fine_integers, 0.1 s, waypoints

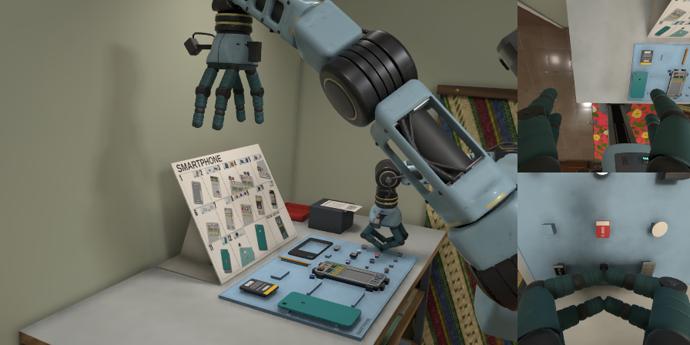R 402 -492 16, 0 -18 -98, 100 0 0, 0, tips 19 -7 110, 19 8 109, -19 6 109, -19 -7 108. L 522 152 410, 0 0 -100, 0 -100 0, 112, tips 19 66 131, 19 -66 131, -19 -66 131, -19 66 131. Base. Camera 80 869 497, 46 -86 -21, -88 -48 5
40228,-49228,1585,21300,21278,-1920,0,1854,-748,10954,1857,810,10932,-1857,648,10863,-1857,-669,10846,52195,15150,41012,-31402,-1,44,11170,1857,6608,13105,1857,-6611,13103,-1857,-6610,13103,-1857,6611,13102,0,0,0

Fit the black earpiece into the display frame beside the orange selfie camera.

40234,-49084,2182,21274,21326,-1842,0,1852,-581,10828,1857,551,10749,-1857,552,10796,-1857,-576,10773,52172,15189,41034,-31414,-3,21,11170,1857,6608,13105,1857,-6611,13103,-1857,-6610,13103,-1857,6611,13102,98,35,3
